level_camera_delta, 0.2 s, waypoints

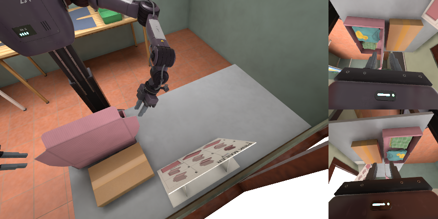R -598 593 171, 55 80 25, -45 4 89, 35. L -148 595 403, -52 80 -31, 46 -4 -89, 37. Base. Camera 885, -4 83 56, 100 4 0

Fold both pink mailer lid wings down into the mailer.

R507509504500500500491 L494508496500500500489 B500500500
